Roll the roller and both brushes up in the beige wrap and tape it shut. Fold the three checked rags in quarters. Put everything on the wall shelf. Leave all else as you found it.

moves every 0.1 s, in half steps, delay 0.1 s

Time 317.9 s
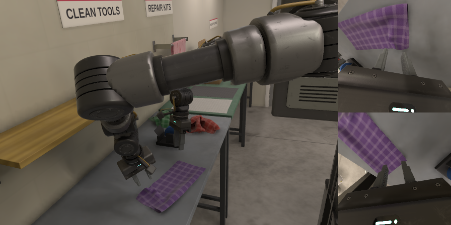C522 R500636481489598485459509591035e543548536 L469636430510594534411523462038e468530359

R501500504501508498500 L516496501508532515500e501508484
R500500506501508498500 L518496502507532517500e501508490
R498500506501508498500 L520496504505532516500
R501504504501510496500 L519496506505532516500
R501504504501510496500 L520498509505532518500
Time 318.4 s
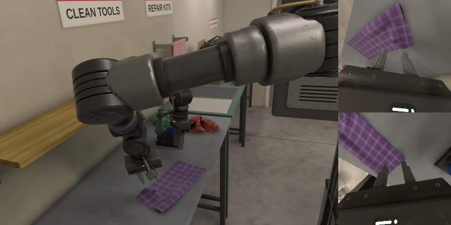C522 R500636482490599486467509594035e543548536 L474635431506593536401510492038e468531357

R499502504501510498500 L524500510505532518500
R499502504501510498500 L527500509505532518500e502516492
R499502502501508498500 L526500511506530519500
R499502502501508498500 L524500510506530521500
R499502502499510497503 L526500511504532520500
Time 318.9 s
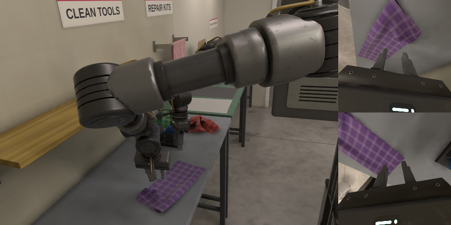C522 R499637483491599488475510596035e543549535 L480635433500592540403491521038e468533357

R499504502499510497500 L527500513504530520500
R499504504501510498500 L527502515504530520500
R499504502501510498500 L527502513504530520500e503516503
R497502501501510498500 L526500511504530520500e504522499
R498502499501510498500 L526500511502530520500
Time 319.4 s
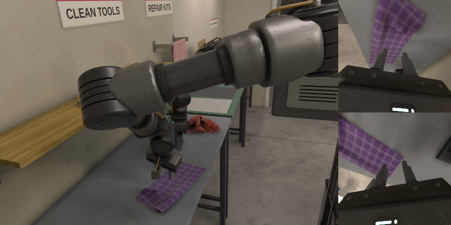C522 R499638484492599488485510598038e543550535 L487635437495590543416472547038e469537359

R500504500501512498500 L527502515501530521500
R501506503501512498500 L528502518499530521500
R501506504501512498500 L528504518497530522500
R499504502499512497500 L528504518497530522500e506518525
R499504502499514497500 L526506517497528522500e510526522
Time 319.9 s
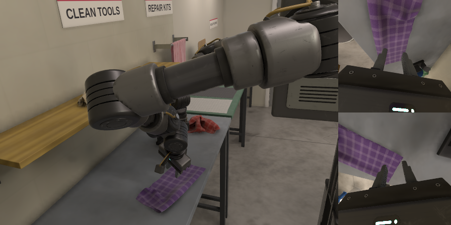C522 R499639484492599489496510599038e542551534 L495636441489589545441458569038e470540366

R500504500501514498500 L526506517496528524500
R500504500501514498500 L525504519496528524500
R499504502501514498500 L527506519494528523500
R501506504501514498500 L529506522494528523500
R501506503501514498500 L527506521494526523500e514520540
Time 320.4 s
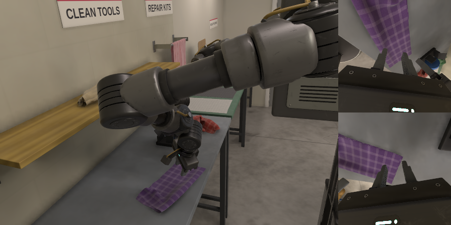C522 R499641484493599491510510599038e542552533 L502638447482588545471452583038e472543377

R500506500501514498500 L527506519494528523500e518526535
R500506500501514498500 L525506519493528523500e519518544
R500506500501516498500 L527506521491528522500e521508557
R502508501499516497500 L526508523488526523500e524506567
R502508501499516497500 L524510525486526523500e531502573
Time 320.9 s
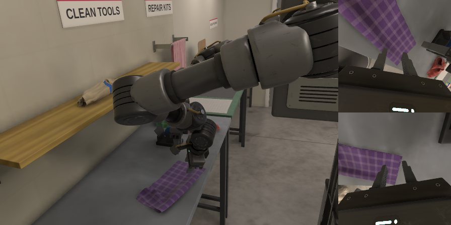C522 R499643485494599492524510597038e543554532 L509640452474586543504456590038e478547391

R500508500501516496500 L523512526485524520500e535500574
R498510499503518497500 L523512526482524522500
R501512498501518498500 L522514524481524521500
R503512499501518498500 L521514526479522520500e547526557
R502510501501520496500 L522514528477522520500e548544541
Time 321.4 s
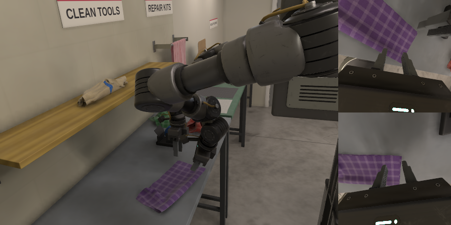C522 R499645485495600493540508591038e542556530 L515643460467587535532475591038e489549410

R500510500503520497500 L522514528477522520500e551540542
R500512500503518499500 L519514527479522520500e555522552
R501518498501516498500 L519518527481522519500e556518548
R503524499501516498500 L520526528482520517500e557528538
R505528497501512498500 L516530522485514514500e546536519
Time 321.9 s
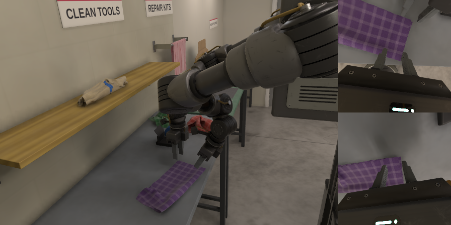C522 R499650484497600495555506583038e542560527 L520648467458587526553501585038e503558421

R503526499 L508530513e527530502
R501518498 L501522504499502502500e508518494
R501508498 Le500508494
hold
hold
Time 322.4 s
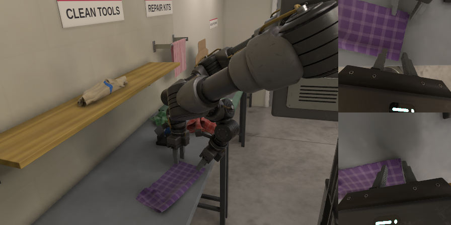C522 R499654484497600495557505582038e543562525 L521653469456586524555505583038e507562421

hold
hold
R500502500 L500502500
R500506500 L501506498e499512491
R501506503 L503508499e501520485
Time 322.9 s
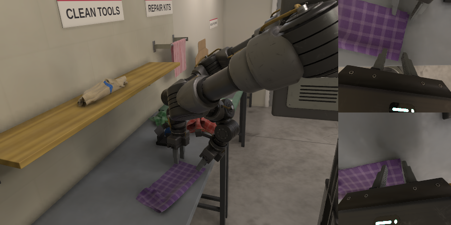C522 R500655485497600495557505582038e543562525 L521654469456586524555505583038e507563420

R503506503 L503506499e500518487
Le500508494
hold
hold
hold
L500502500
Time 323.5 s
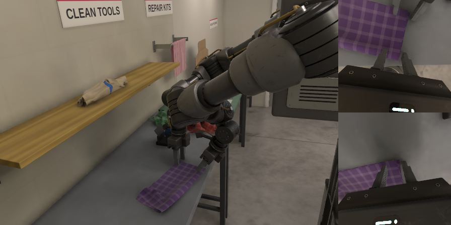C522 R500655485497600495557505582038e543562526 L521654469456586524555505583038e507565419

R500502500
R500504500 L499502502
R500506500 L497504501
R501506498
R501504498 L498502499
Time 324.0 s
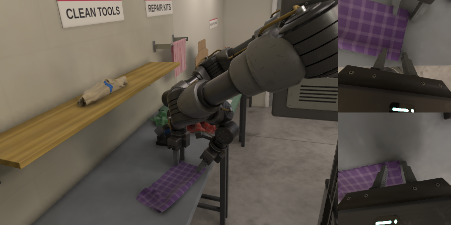C522 R500657485497600495557505582038e543563525 L521655469456586524555505583038e507566419

R500504500500502500496 L498502499500500500496
R499504497 L496504499
R497504495500500500492 L497502497500500500492
L497502497
R499504497500500500496 L497502497500500500496
